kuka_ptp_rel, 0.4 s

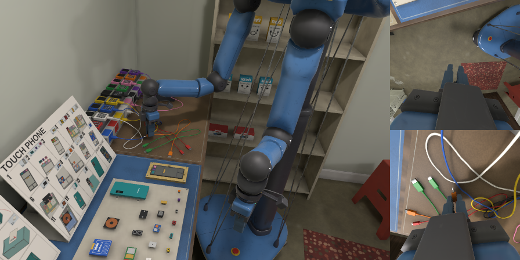R joints -9 9 90 0 -99 -4, 485 -150 35, 0 1 -100, 23 -97 -1, 11. L joints 46 2 113 0 -115 -92, 325 468 113, 0 0 -100, -72 -70 0, 13. Torso joints 786. Base. Camera 656 936 792, -28 -78 -55, -96 28 8

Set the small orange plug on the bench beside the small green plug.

R: PTP_REL {A1 0.61, A2 0.35, A3 -3.13, A4 0.00, A5 2.60, A6 1.08}
R: GRIP(0.0)
L: PTP_REL {A1 -0.12, A2 -0.01, A3 0.04, A4 -0.04, A5 -0.02, A6 0.10}
